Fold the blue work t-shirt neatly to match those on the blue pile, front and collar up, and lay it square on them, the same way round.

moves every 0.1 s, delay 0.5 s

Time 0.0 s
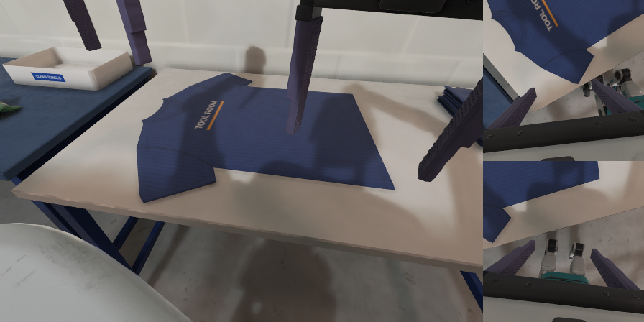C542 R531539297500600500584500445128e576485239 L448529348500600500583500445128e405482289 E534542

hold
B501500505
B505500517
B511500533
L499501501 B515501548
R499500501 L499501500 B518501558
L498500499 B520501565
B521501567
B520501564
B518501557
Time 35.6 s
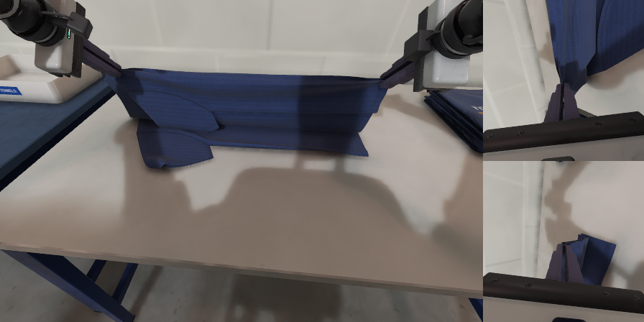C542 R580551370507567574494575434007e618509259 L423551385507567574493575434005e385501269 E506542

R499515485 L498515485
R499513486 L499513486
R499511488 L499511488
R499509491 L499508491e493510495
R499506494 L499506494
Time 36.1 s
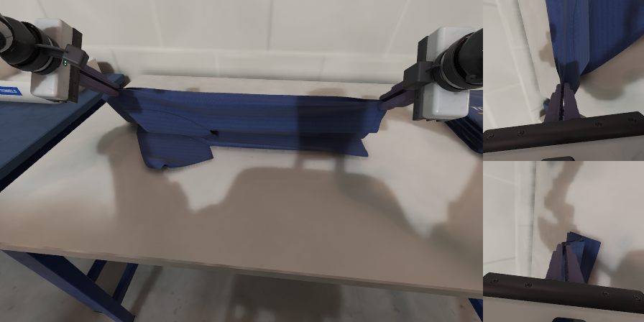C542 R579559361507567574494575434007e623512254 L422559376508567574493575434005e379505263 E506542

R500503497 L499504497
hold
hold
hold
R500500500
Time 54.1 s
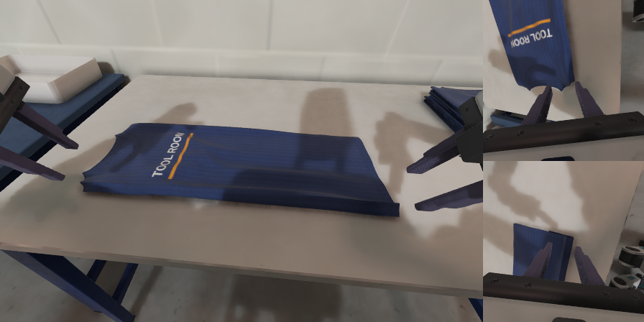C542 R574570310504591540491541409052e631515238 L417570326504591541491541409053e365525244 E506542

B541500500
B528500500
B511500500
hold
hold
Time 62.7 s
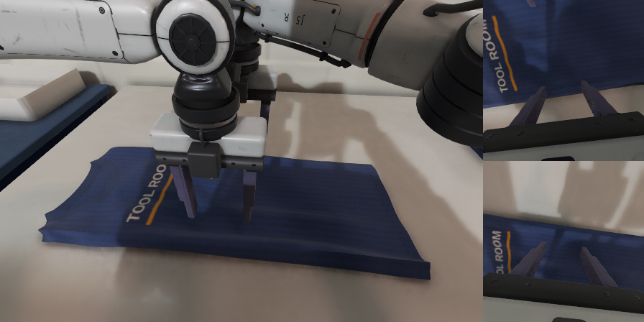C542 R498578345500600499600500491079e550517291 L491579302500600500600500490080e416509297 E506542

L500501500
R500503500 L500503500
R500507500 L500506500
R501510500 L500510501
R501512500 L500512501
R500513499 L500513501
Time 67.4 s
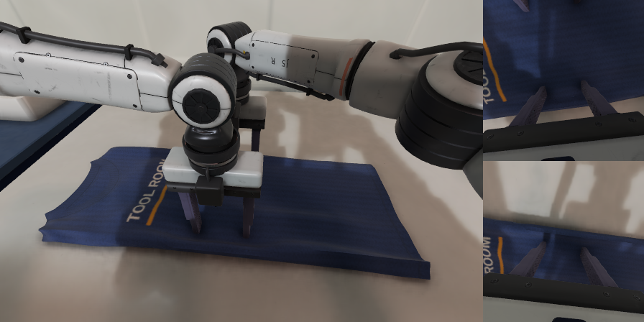C542 R495592345500600500600500490079e549524293 L491592303500600500600500490080e417515299 E506542

hold
L500503500500500500500
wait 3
R500504500499500500495 L500503500499500500495
hold
R500504500500500500500 L500503500500500500500
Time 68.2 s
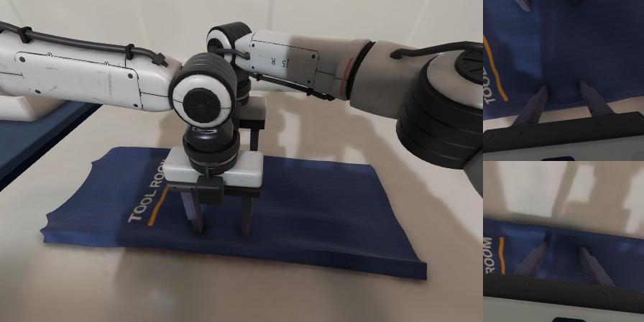C542 R495593345500600500600500490073e549524293 L491592303500600500600500490074e417515299 E506542

hold
R500504500500500500495 L500503500500500500495
hold
hold
hold
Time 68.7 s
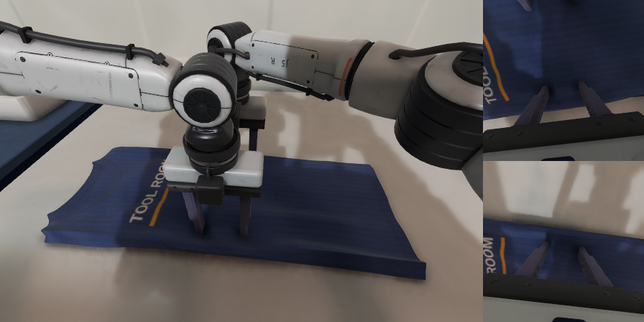C542 R495593345500600500600500490069e549524293 L491592303500600500600500490069e417515299 E506542

R500504500499500500494 L499503500499500500494
hold
hold
L500503500
R500504500500500500496 L500503500500500500495
hold
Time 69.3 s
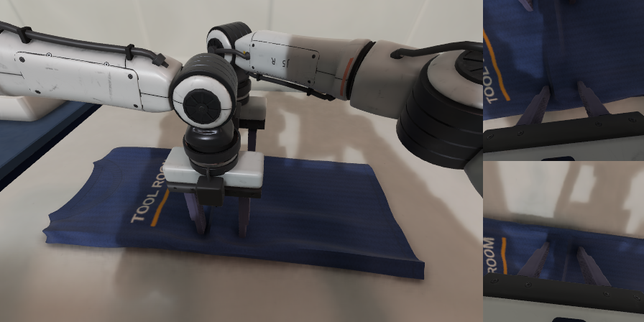C542 R495593345500600500600500490058e549524293 L491592303500600500600500490059e417515299 E506542

hold
hold
R500504500500500500494 L499503500500500500495
hold
hold
hold
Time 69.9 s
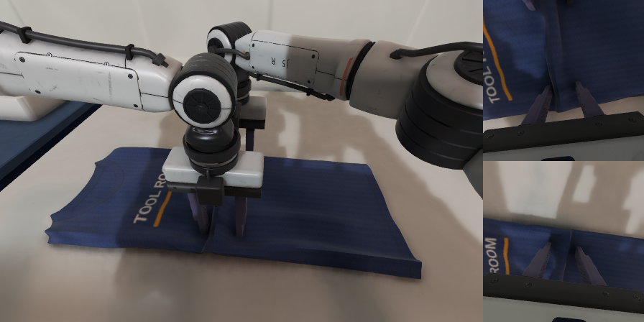C542 R495593345500600500600500490055e549524293 L491592303500600500600500490054e417515299 E506542

R500504500499500500495 L500503501499500500495
hold
hold
hold
R500504500500500500494 L500503500500500500494
hold
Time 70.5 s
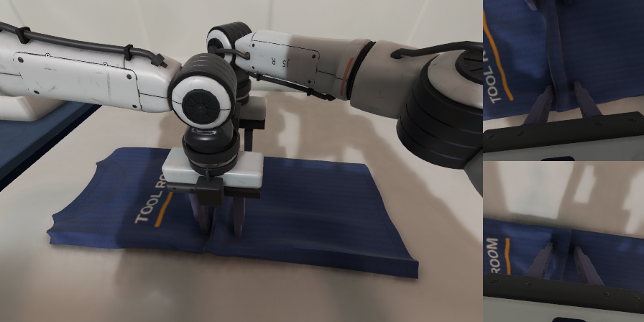C542 R495593345500600500600500490049e549524293 L491592303500600501600500490049e417515299 E506542

hold
hold
R500504500500500500495 L499503500500500500496
hold
hold
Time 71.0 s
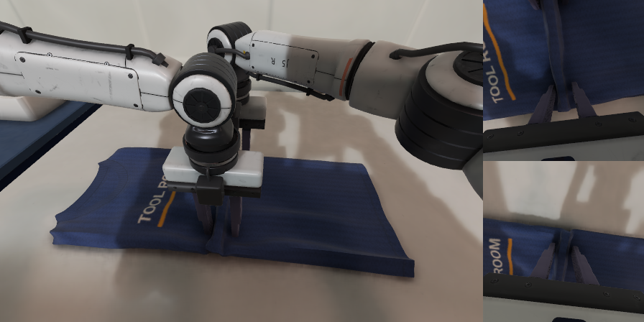C542 R495593345500600500600500490038e549524293 L491592303500600500600500490038e417515299 E506542

hold
R500504500499500500495 L500503500499500500494
hold
hold
hold
R499504500500500500494 L500503500500500500495
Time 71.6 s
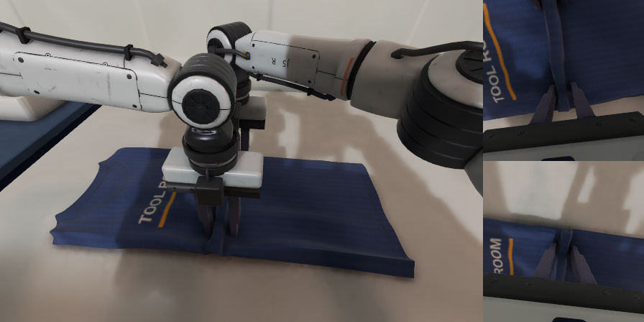C542 R495592345500600500600500490034e549524293 L491592303500600501600500490034e417515299 E506542

hold
hold
hold
R500504500500500500495 L499503501500500501494
hold
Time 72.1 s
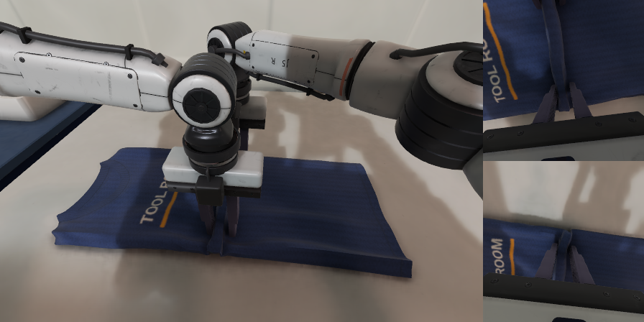C542 R495592345500600500600500490024e549524293 L491592303500600500600500490024e417515299 E506542

hold
hold
R500504500499500500493 L500503500500500500493
hold
hold
hold
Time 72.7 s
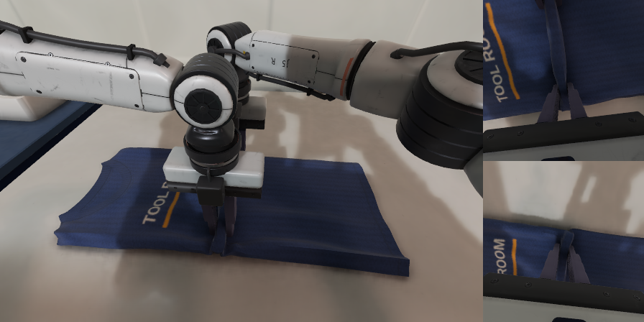C542 R495593345500600500600500490019e549524293 L491592303500600500599500490019e417515299 E506542

R500504500500500500493 L499503500499500500493
R500504500500500500493 L499503500499500500493
L500503500499499500495
L500503500500499500495
L500503500500500500495
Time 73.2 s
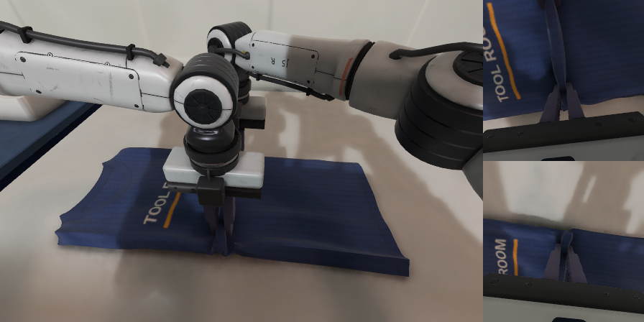C542 R495592345500600500600500490013e549524293 L491592303500600501599500490014e417515299 E506542

hold
hold
hold
hold
hold
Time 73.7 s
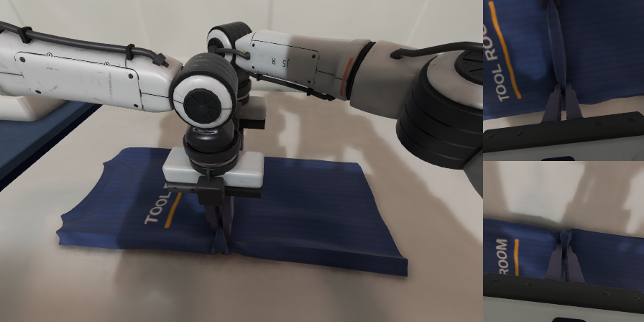C542 R495592345500600500600500490008e549524293 L491592303500600501600500491009e417515299 E506542

R500500500 L500499500
R500496500 L500495500
R500488501 L500488501
R499481501 L499482500
R499479500 L500480500
R500480500 L500480500
R500480500 L500480500
R500480500 L500480500
R500480500 L500481500
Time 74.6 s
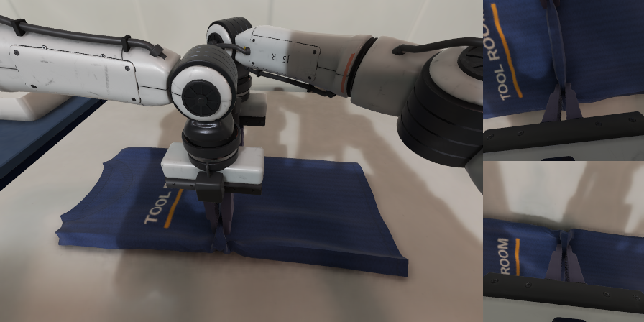C542 R495590345500600500600500490008e549523292 L491589303500600500600500490009e417514299 E506542

R500480500 L500481499
R500480501 L500480500
R500480501 L500481500e501489495
R500485500 L500485500
R500490500 L500490499
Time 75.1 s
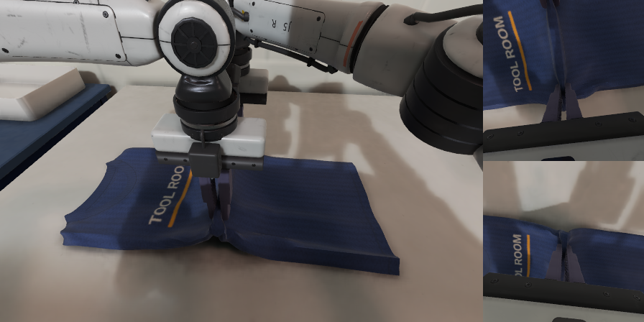C542 R495578345500600500600500490008e547518291 L491578303500600500600500490009e416509297 E506542

R500496500
R500499500 L500499500
hold
hold
hold
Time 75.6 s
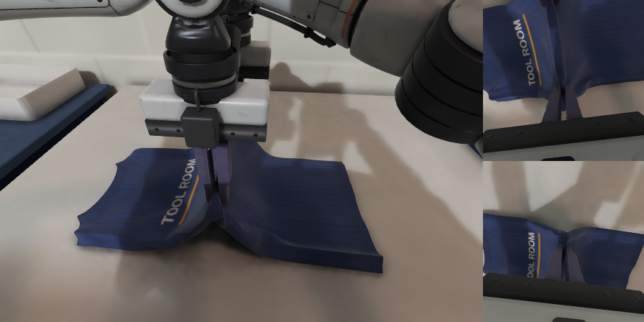C542 R495568345500600500599500490008e543514289 L491568303500600500600500490009e417504295 E506542

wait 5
R500497500e499494499 L500497500e500497500
R500492500e499489499 L500492500e500492500
R500486500e500486500 L500487500e500486500
R500482500e500482500 L500482500e500482500
R501478500e498480499 L500478500e501480500
R500476500e497480499 L500477500e501480499
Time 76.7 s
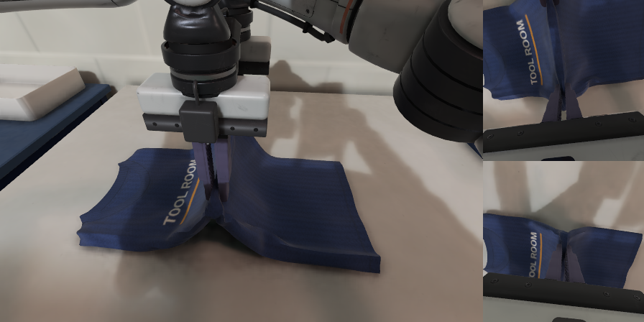C542 R495567345500600500600500490008e542514288 L491567303500600500600500490009e417504294 E506542

R500479500e498481500 L500479500e501481500
R500481501e499482500 L500481500e500481500
R500482501e499481500 L500481500e500481500
R500482500e500481500 L500482500e500481500
R500481500e500481500 L500481499e500481500
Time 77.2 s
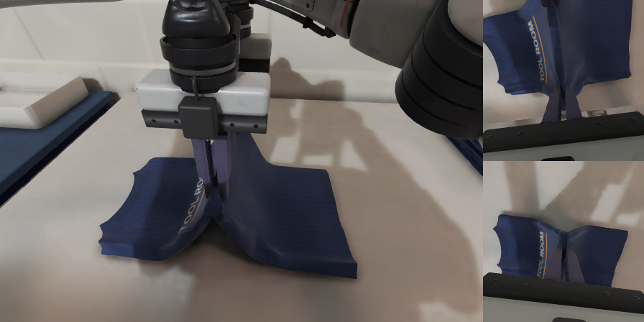C542 R495565345500600500600500490008e541513288 L491565303500600500600500490009e417505294 E506542

R500481500e501481500 L500481499e500481500
R500480500e500481500 L500481500e500481500
R500481500e500481500 L500482500e500481500
R500483500e501481500 L500482500e500481500
R500482500e500481500 L500481500e500481500
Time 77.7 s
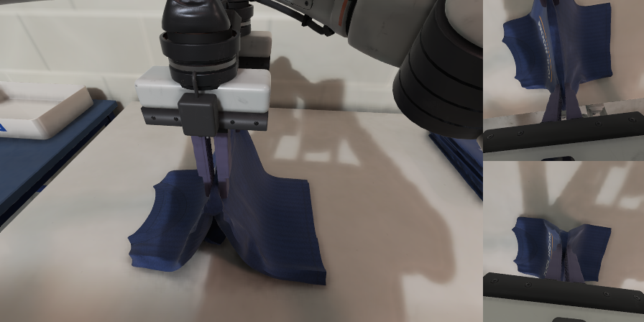C542 R495565345500600500600500490008e541513288 L491565303500600500600500490009e417504294 E506542

R500481500e500482500 L500482500e500482500
R500481500e500482500 L500482500e500482500
R500482500e500482500 L500482500e500482500
R500483500e500482500 L500482500e500482500
R500482500e500482500 L500482500e500482500
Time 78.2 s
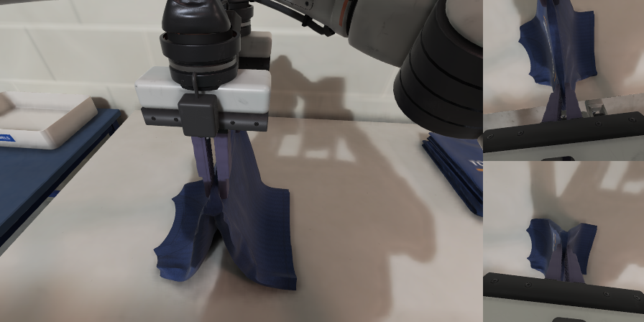C542 R495565345500600500600500490008e541513288 L491565303500600500600500490009e417504294 E506542

R500482500e500482500 L500482500e500482500
R500482500e500483500 L500482500e500482500
R500484500e501483501 L500484499e500483501
R500488500e503483502 L500488499e499484502
R500493500e503489502 L500493500e499489501
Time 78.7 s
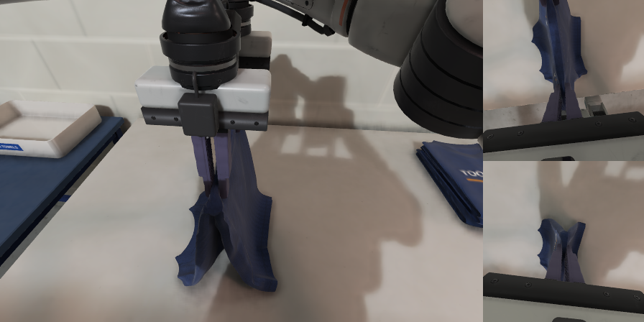C542 R495565345500600500600500490008e541513287 L491565303500600500600500490009e417504294 E506542

hold
hold
hold
L500499500
hold
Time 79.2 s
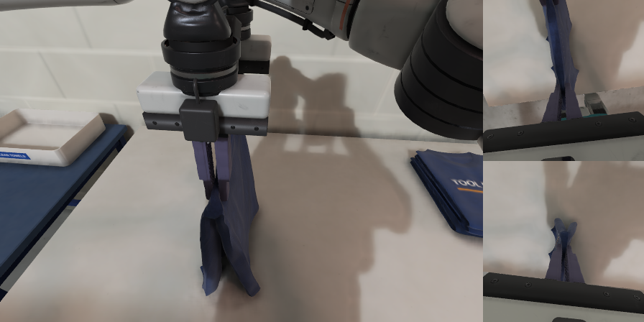C542 R495567345500600500600500490008e542514288 L491567303500600500600500490009e417505294 E506542

hold
hold
hold
hold
hold
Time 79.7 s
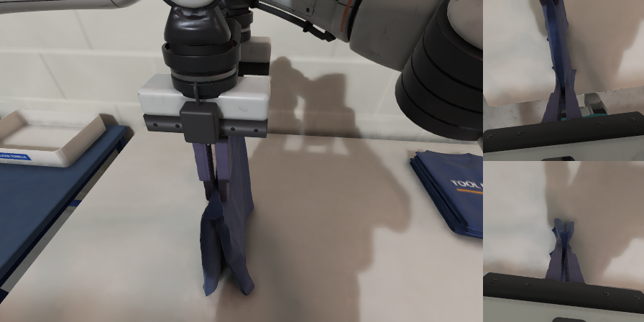C542 R495567345500600500600500490008e542513288 L491567303500600500600500490009e417504294 E506542

hold
hold
R500500500
hold
hold
